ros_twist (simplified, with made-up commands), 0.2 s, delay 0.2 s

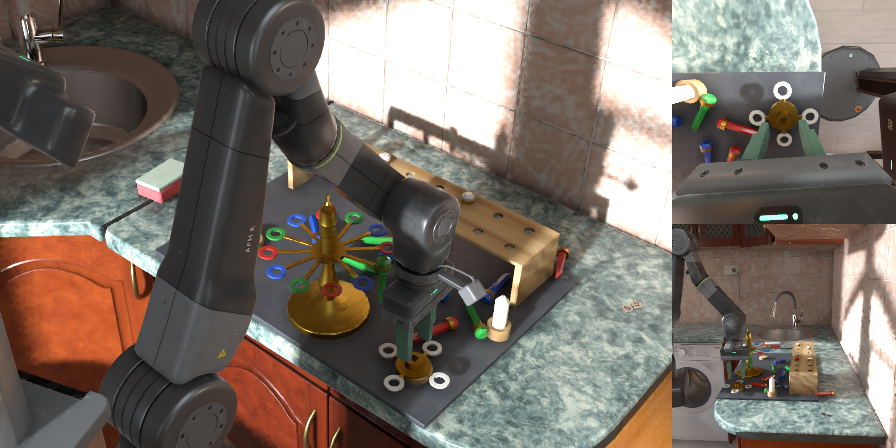R 388 -193 72, 1 0 -100, -97 26 -1, 42. Base. Camera -538 -454 996, 74 30 -60, 38 -92 0

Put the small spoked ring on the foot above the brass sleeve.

twist: {linear: {x: 0.000, y: -0.002, z: -0.069}, angular: {x: 0.00, y: 0.00, z: 0.00}}
gripper: {position: 0.042}
cmd_vel: {linear: {x: 0.000, y: 0.000}, angular: {z: 0.00}}
